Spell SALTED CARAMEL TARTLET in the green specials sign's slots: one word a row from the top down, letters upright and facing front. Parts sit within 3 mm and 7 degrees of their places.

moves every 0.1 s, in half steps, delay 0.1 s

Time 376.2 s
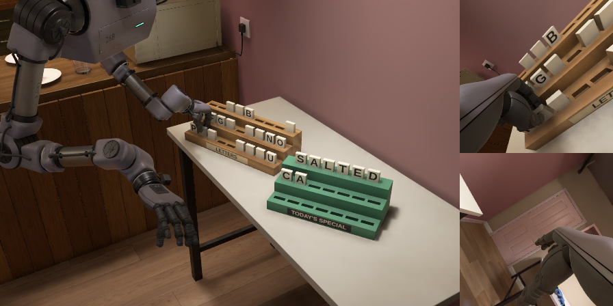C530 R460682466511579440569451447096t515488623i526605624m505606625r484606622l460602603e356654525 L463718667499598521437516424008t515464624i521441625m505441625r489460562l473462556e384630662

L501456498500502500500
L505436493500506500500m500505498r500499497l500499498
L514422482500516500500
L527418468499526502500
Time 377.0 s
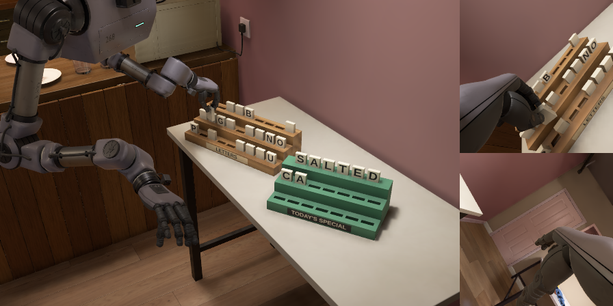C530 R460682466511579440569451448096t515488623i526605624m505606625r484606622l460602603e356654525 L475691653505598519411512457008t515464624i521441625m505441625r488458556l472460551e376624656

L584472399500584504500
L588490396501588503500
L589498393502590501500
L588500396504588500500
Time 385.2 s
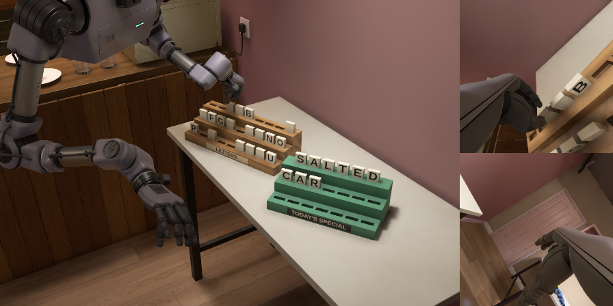C530 R460682466511579440569451447096t515488623i526605624m505606625r484606622l460602603e356654525 L490697681477594526436505423016t514469625i522437626m505438625r489460566l473462559e418631692

hold
L500512500
L500524500
L500530500
L500524500
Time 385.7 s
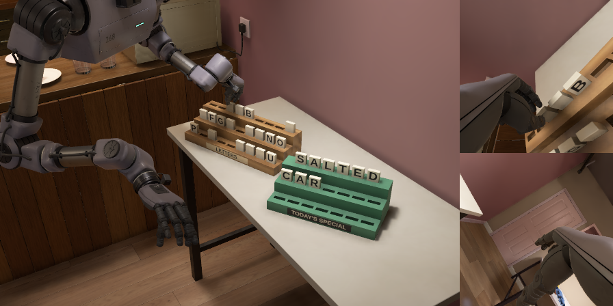C530 R460682466511579440569451447096t515488623i526605624m505606625r484606622l460602603e356654525 L490700681477594526436505423016t514469625i522437626m505438625r489460566l473462559e417633690

L500514500
hold
hold
hold
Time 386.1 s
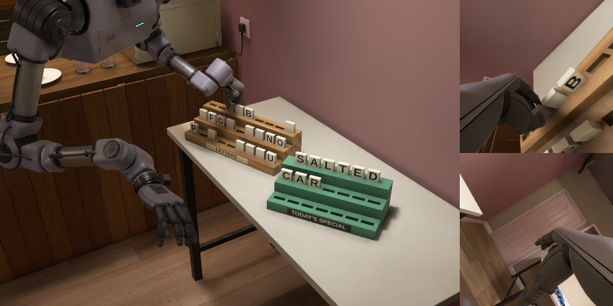C530 R460682466511579440569451447096t515488623i526605624m505606625r484606622l460602603e356654525 L490703681477594526436505423016t514469625i522437626m505438625r489460566l473462559e417635688

Lt501495500i500505500m500503500
Lt501494500i499507500m500505500
Lt500494500i499507500m500505500
Lt500498499i500504499m500501500
Lt501493498m500501499r500500499
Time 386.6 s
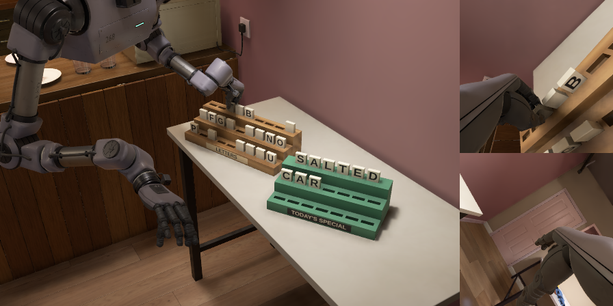C530 R460682466511579440569451447096t515488623i526605624m505606625r484606622l460602603e356654525 L490703681477594526436505424009t515466625i521442626m505441626r489460566l473462559e417634688

Lt501488496i500505498m500503498r500500497l500500498
L500494500t501488496m500504498
L500484500i499507498m500505498r500500497l500500497
L500468500r500500497
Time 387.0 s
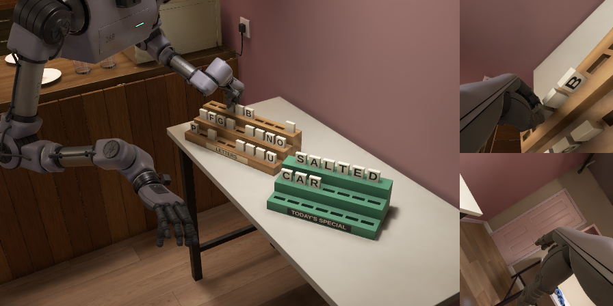C530 R460682466511579440569451447096t515488623i526605624m505606625r484606622l460602603e356654525 L490701681477594526436505424007t515464624i521442626m505441625r489460563l473462557e417634689

L500452500l500500498
L506442492498504499500t502489497r500500497l500500498
L512440481496514500500
L521448461491526501500r500499497l500499498
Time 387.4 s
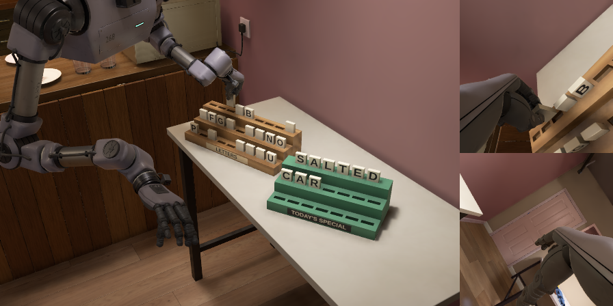C530 R460682466511579440569451447096t515488623i526605624m505606625r484606622l460602603e356654525 L491691679478594525433504426007t515464625i521442626m505441625r489459559l473462554e420627697

L531462442487540499500
L544478419486556498500
L552492403484570497500r500499498l500499498
L559498393485578496500
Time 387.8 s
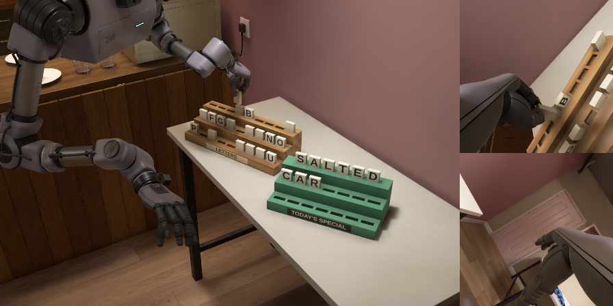C530 R460682466511579440569451448096t515488623i526605624m505606625r484606622l460602603e356654525 L500685664488597522411499455007t515464625i521442626m505441625r488458557l473461552e419631693

L563500388485582494500
L563500383488584493500
L562500385491584492500
L562500385493584491500
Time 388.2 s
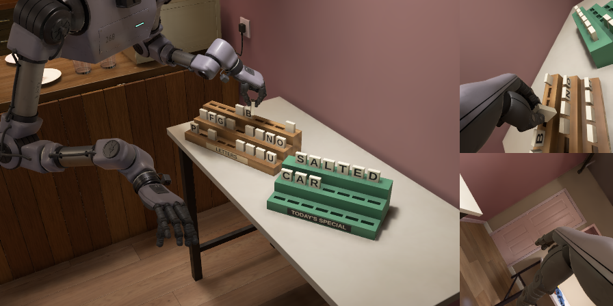C530 R460682466510579439569451448096t515488623i526605624m505606625r484606622l460602603e356654526 L513685641503598518401501512007t515464625i521442626m505442625r488458556l472461551e419642681

L564502386496584489500
L565502384501584487500
L565500384504584486500
L563500383508582486500
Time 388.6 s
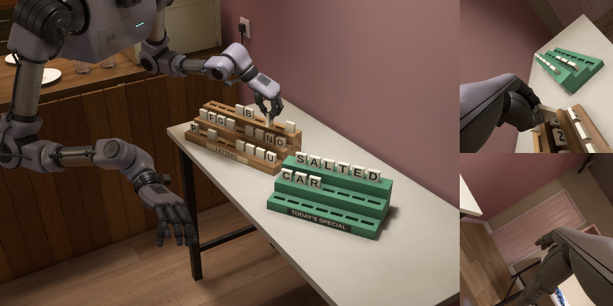C530 R460682466510579439569451448096t515488623i526605624m505606625r484606622l460602603e356654526 L526685618520597512424507565007t515464625i521442626m505442625r488458556l472461551e429652666

L564502386511582485500
L565502384513582486500
L565502384518582484500
L562500385520580483500
